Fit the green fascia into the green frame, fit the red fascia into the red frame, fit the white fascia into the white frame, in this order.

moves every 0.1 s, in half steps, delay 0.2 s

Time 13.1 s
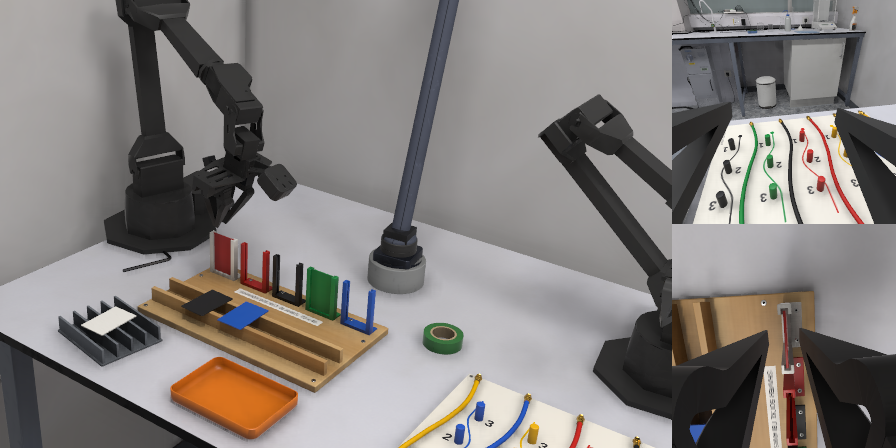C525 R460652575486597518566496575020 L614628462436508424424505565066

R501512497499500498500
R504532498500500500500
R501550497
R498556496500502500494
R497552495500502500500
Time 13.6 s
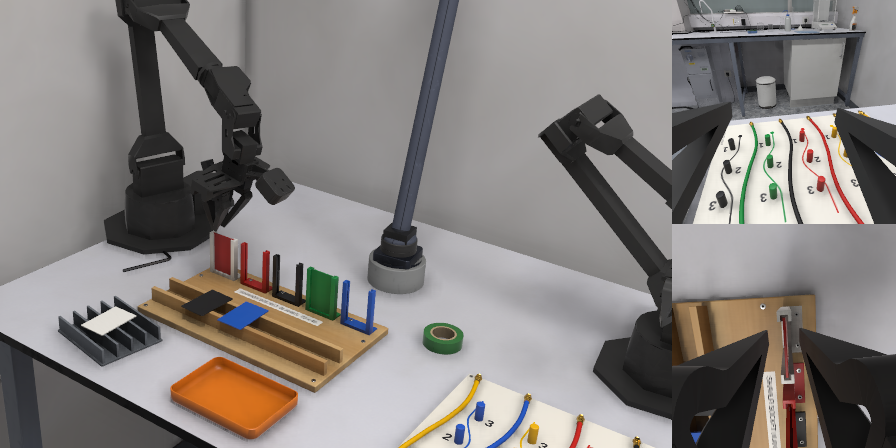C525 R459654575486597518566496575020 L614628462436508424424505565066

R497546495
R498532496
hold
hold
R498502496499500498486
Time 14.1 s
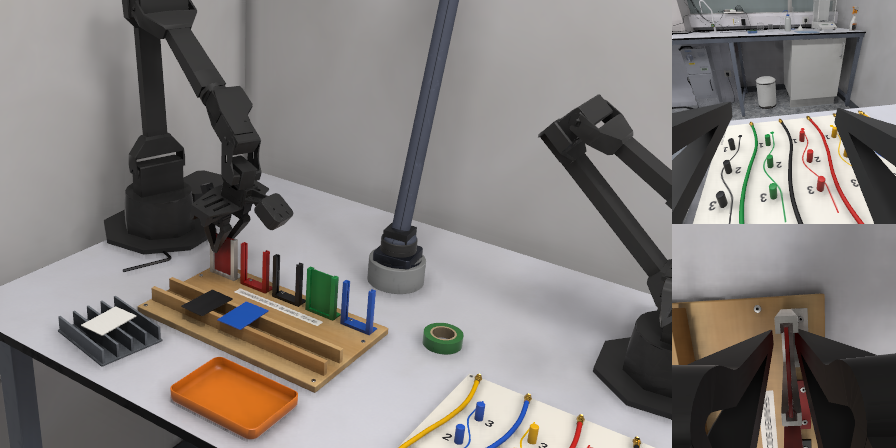C525 R459664575485597519566496575014 L614628462436508424424505565066

hold
hold
R497498495498500501500
hold
hold
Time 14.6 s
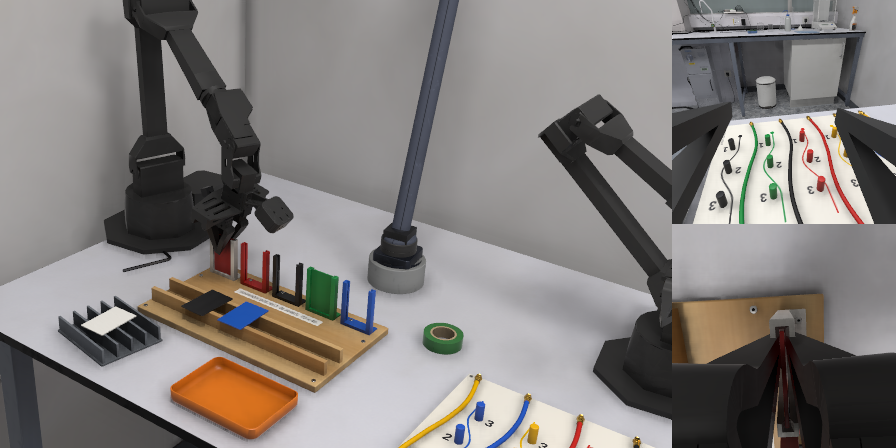C525 R459665575486597519566495575001 L614628462436508424424505565066

R496468493497500499500
R499440494495498498500
R502412495494498497500
R503402496
R503400496
R510402493
R535412477495498496500
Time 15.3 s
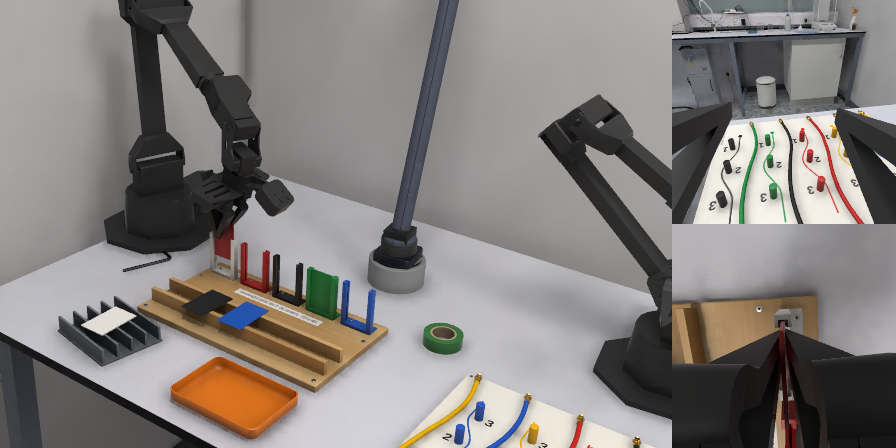C525 R459656575486597519566495575001 L614628462436508424424505565066

R565426456
R580456446494500494500
R577488445494500494500
R554512462
R531522477
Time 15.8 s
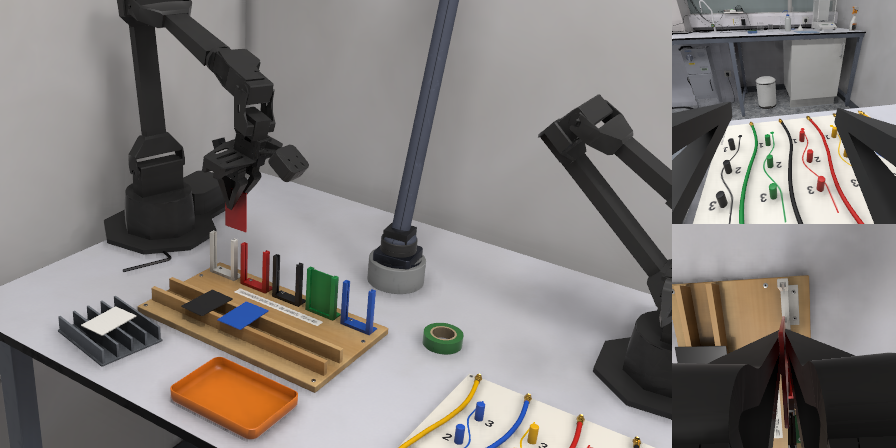C525 R466642571487598517565496575001 L614628462436508424424505565066

R515516490
hold
R504502500500500500500
hold
hold
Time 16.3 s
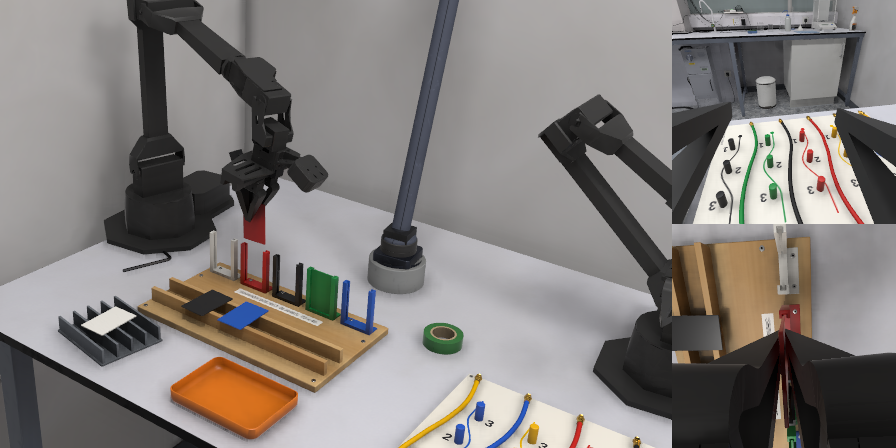C525 R472645566488598516565496576001 L614628462436508424424505565066

R504502498
R505508497500500500500
hold
R505504497
hold
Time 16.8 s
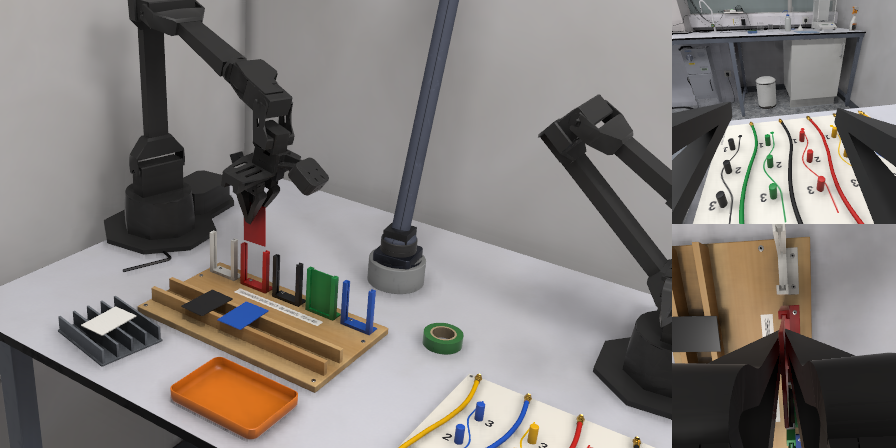C525 R473646566488598516565496576001 L614628462436508424424505565066

hold
R503508501503500501500
R503516501505500504500
R503516501
hold
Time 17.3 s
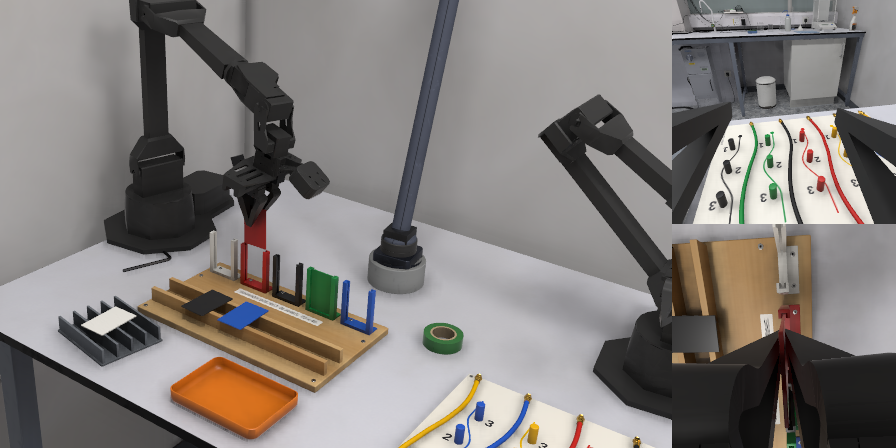C525 R473647566487598517565496576001 L614628462436508424424505565066

R500502500
R500500500500500500500
R500502500
R502520499
R501540497500502500500
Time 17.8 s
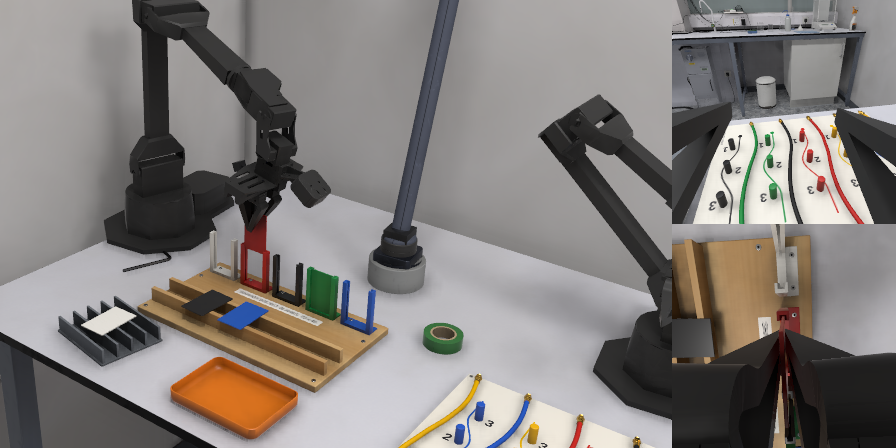C525 R473649566485597519565495575001 L614628462436508424424505565066

R500556496
R499562494
R499560494497502499500
R500554496
R500544496
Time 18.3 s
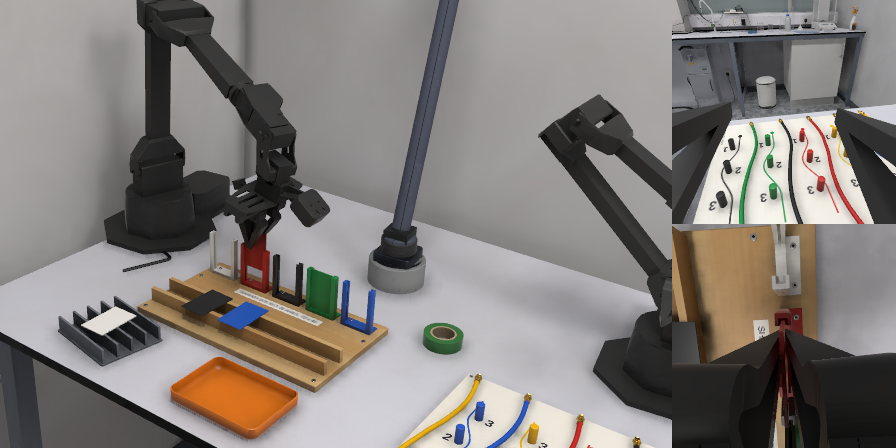C525 R473658566485597520566495575001 L614628462436508424424505565066

R500534496
R500522496
hold
hold
R500510496498502501515
hold
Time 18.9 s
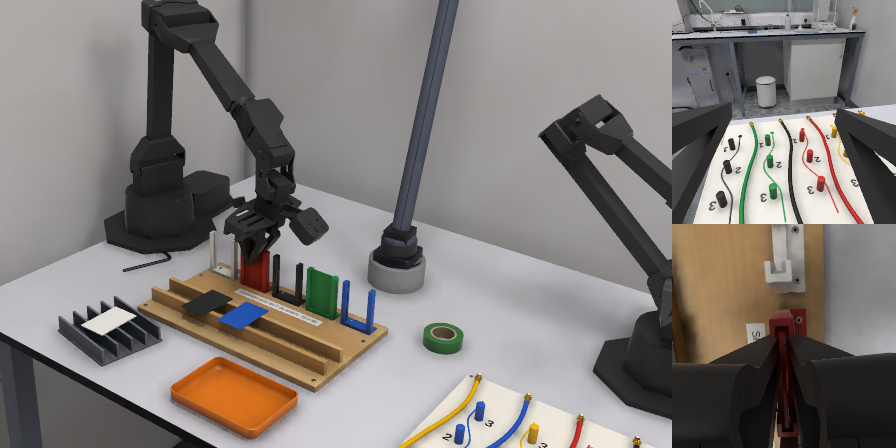C525 R473665565485597519566495575001 L614628462436508424424505565066

hold
hold
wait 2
R504464495496500497500
R507428492
R505394484491506496500
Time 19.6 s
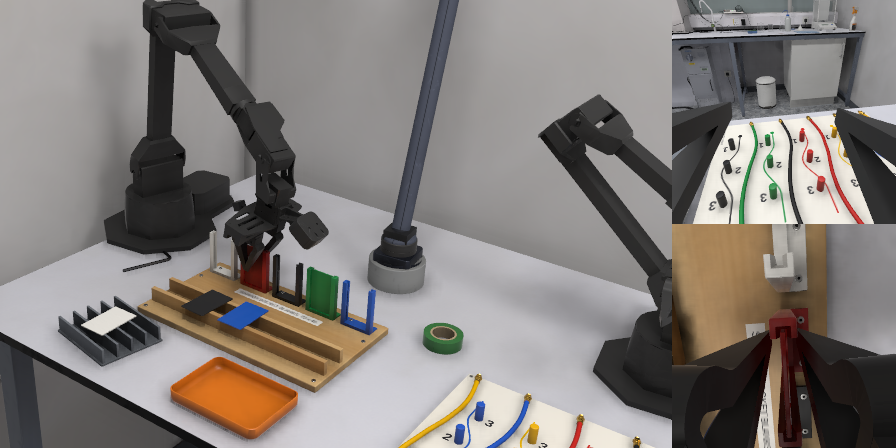C525 R473666565485597519567496574016 L614628462436508424424505565066

R498380476486514496540
R478400464478532498500
R456430451470548500500
R439456442464560501500
R432470437462564500500
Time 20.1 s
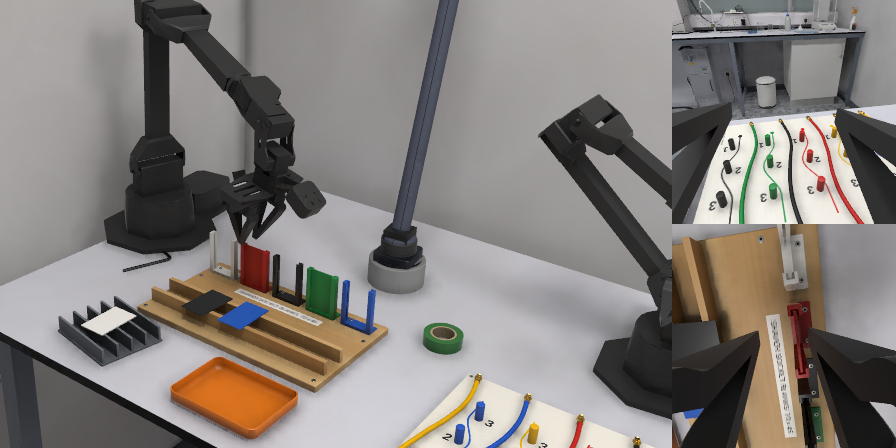C525 R472652562486598516574500567036 L614628462436508424424505565066

R429484440462564500500
R429490440462564500500
R428494441462564500500
R425494440461564498500
R422496444460562497500
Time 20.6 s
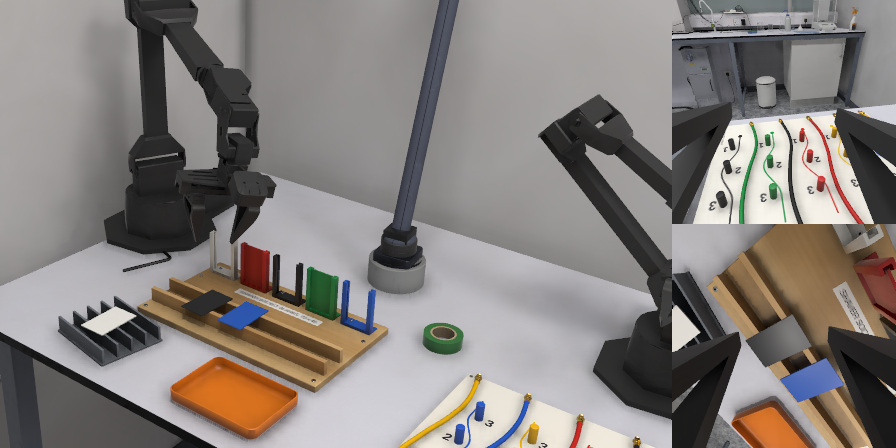C525 R458649551487599499596513526056 L614628462436508424424505565066

R422498444458562498500
R422498447458562498500
R420500448459562495500
R417510451459560495500
R413522456460560494500
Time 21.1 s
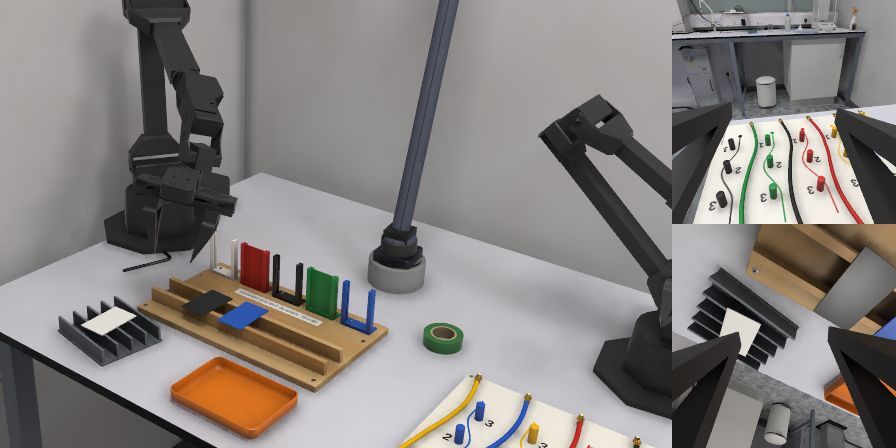C525 R443652540482597482596513477056 L614628462436508424424505565066

R418538462463554495500
R427550466467546493500
R447554476475532495500
R469548485
R486530491493506499500
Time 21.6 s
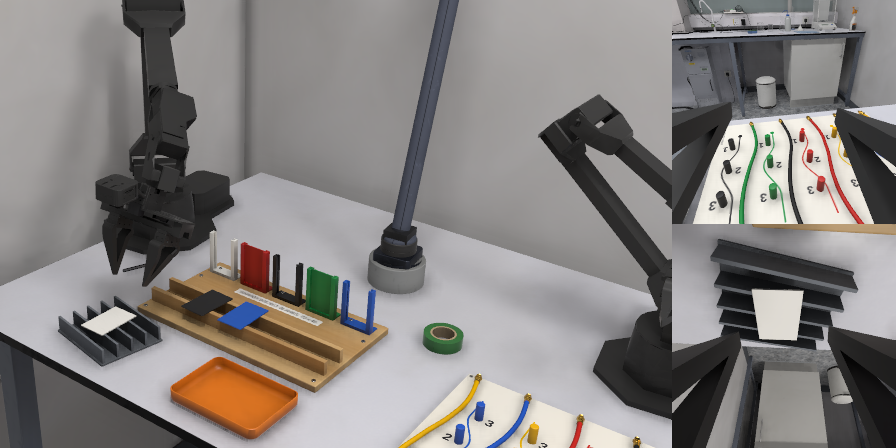C525 R427659533476591467579499438056 L614628462436508424424505565066

hold
hold
hold
R494514494
R493528490
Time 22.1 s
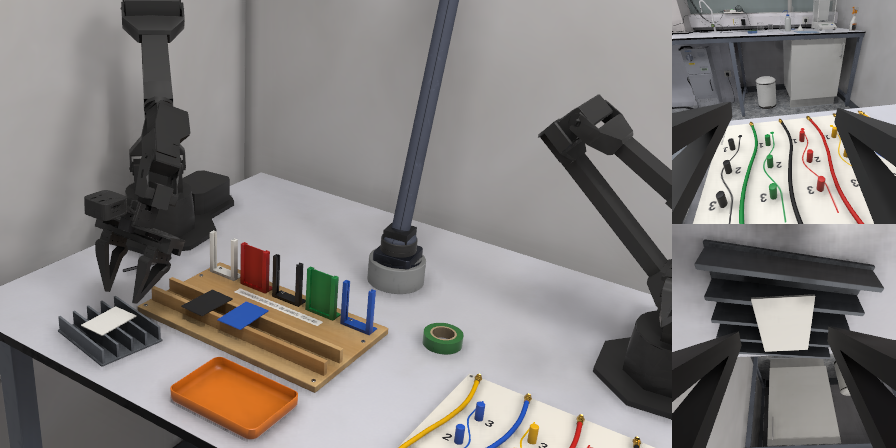C525 R425665532475590465576495435056 L614628462436508424424505565066

R493534490497502499500
R494530492
R494524494
R497518495498500501500
hold
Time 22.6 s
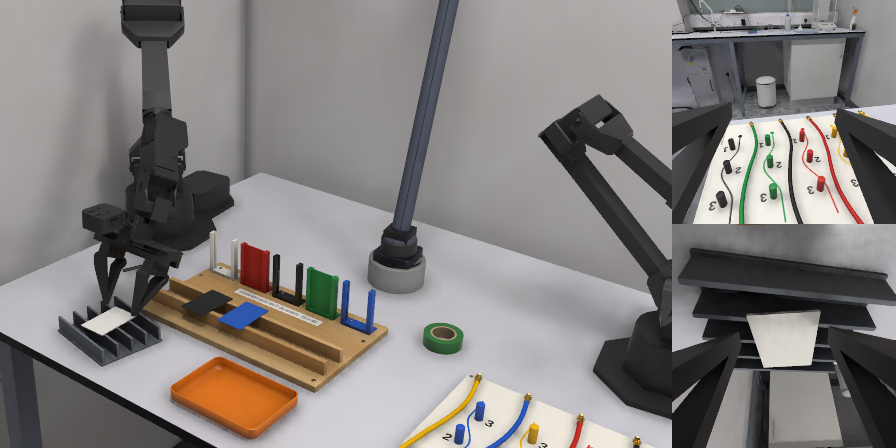C525 R424670531475590465575495434056 L614628462436508424424505565066

hold
hold
R502492495496500500500
R502486492495500498460
R502484492495500498460
R502484492495498498460
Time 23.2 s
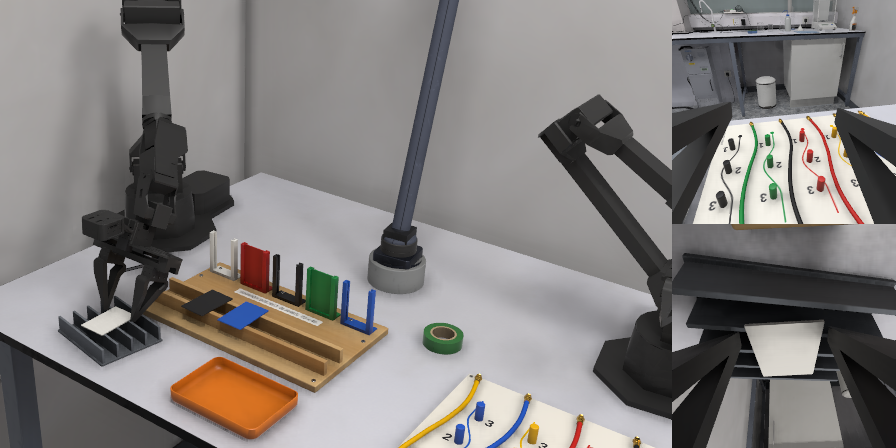C525 R423672530475590464575495434056 L614628462436508424424505565066

R502484492495500498460
R502484492495500498490
R502484492495502498490
R502484492495502498490
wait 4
R502458495
R502432499498504496500
R506412520510514490500
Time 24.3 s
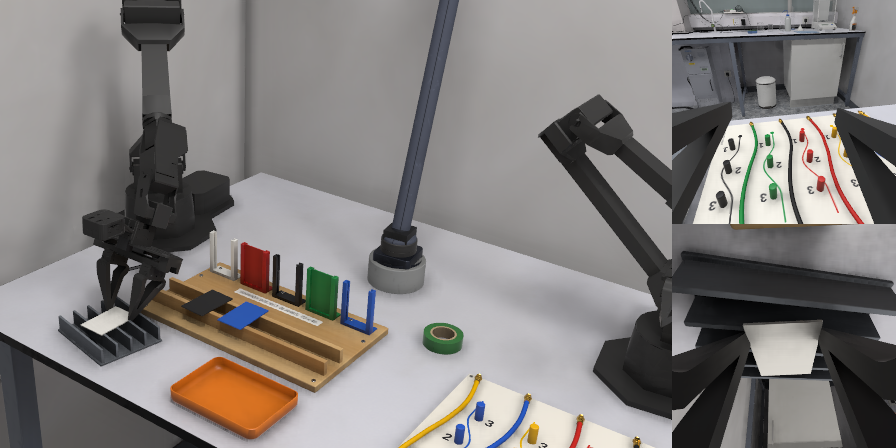C525 R424672530475590464575495434044 L614628462436508424424505565066

R515412544526522481500
R532426569543528470500
R550442580551526464500
R567454582554520457500
R577456584554514453500
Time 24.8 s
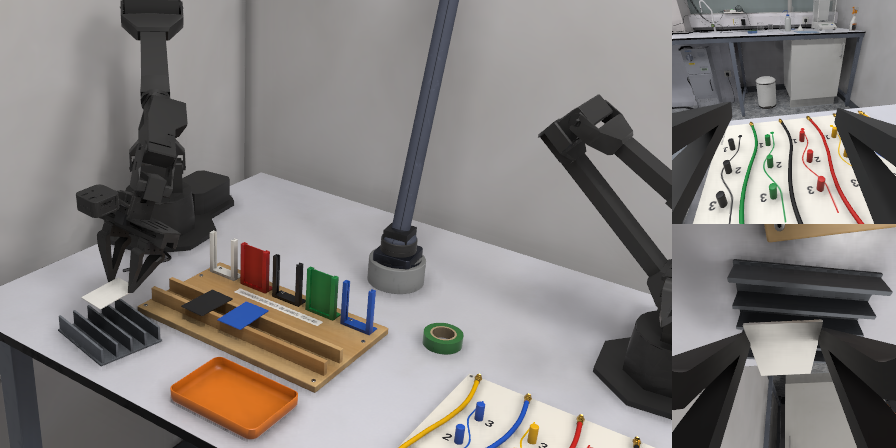C525 R425662537478596480569501428044 L614628462436508424424505565066

R582450581555508450500
R582442576553504447500
R583430571550500446500
R584424564549496442500
R580418557546492441500
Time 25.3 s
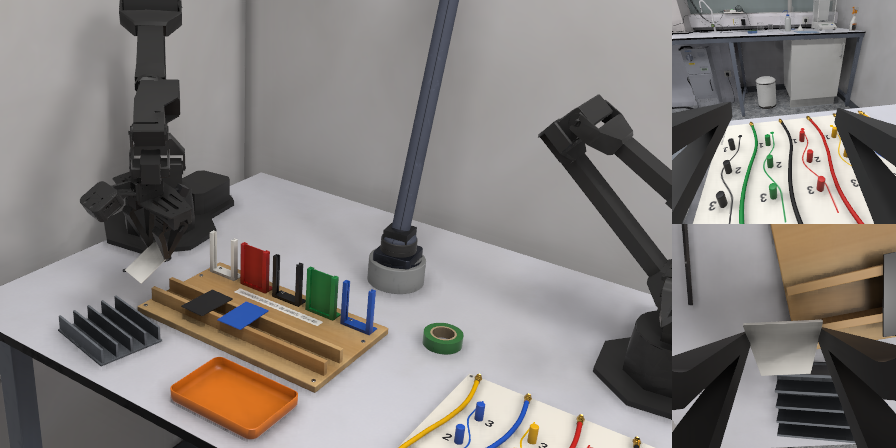C525 R439654555508597522564512424044 L614628462436508424424505565066

R577416550544490438500
R568418543539488438500
R562426535537488437500
R548448526531488443500
R534474518525492450500
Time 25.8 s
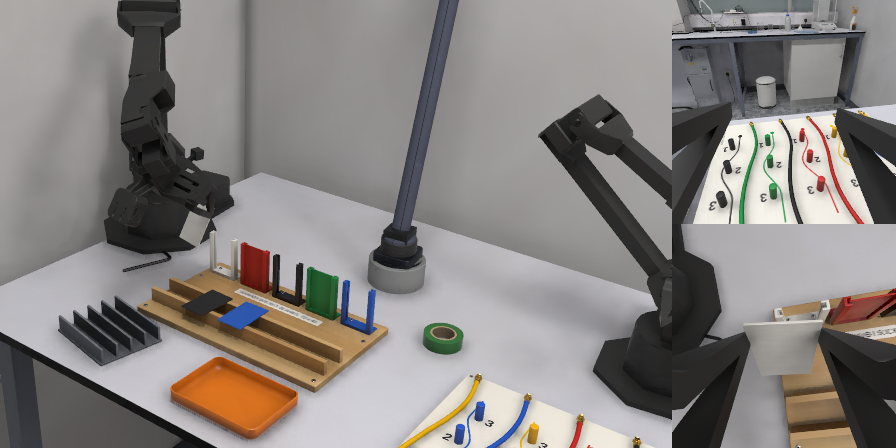C525 R454640568541575553572509432044 L614628462436508424424505565066

R521500509518496466500
R511518503
R504518500
R504510498
hold
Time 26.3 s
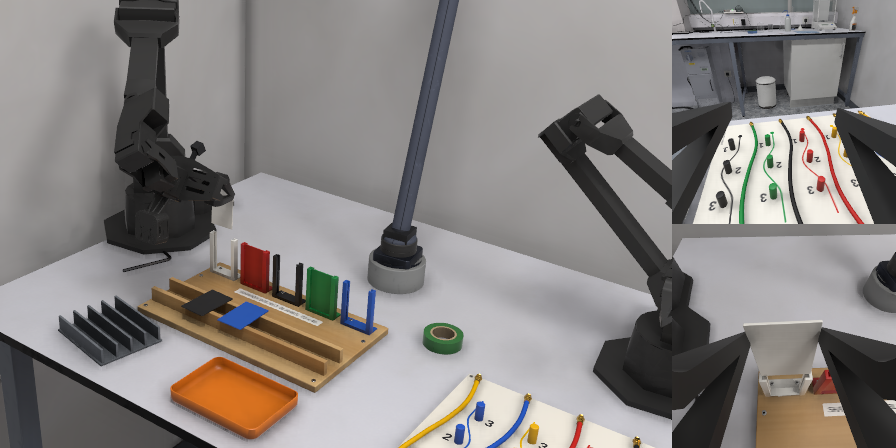C525 R461636572556550566577497437044 L614628462436508424424505565066

hold
R502502495505500497500
R504506491509500495500
R503504489509498495500
hold
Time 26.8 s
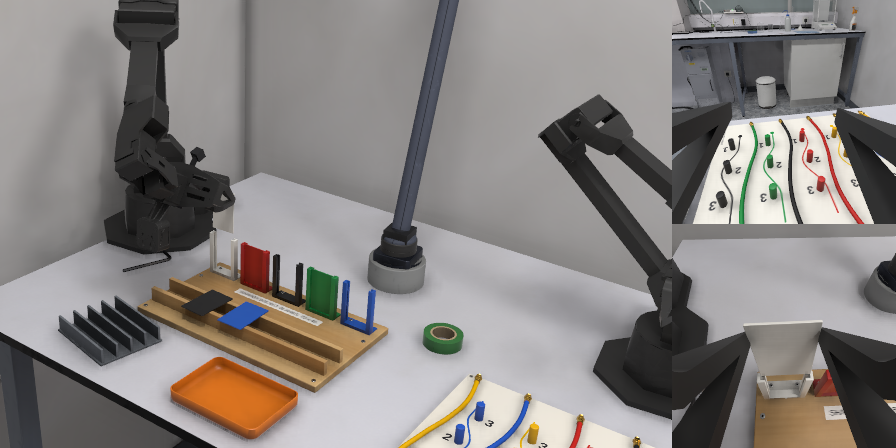C525 R461638572556548567577498437044 L614628462436508424424505565066

hold
hold
R502506495506500499500
R502518495511500499500
R502518495511500499500
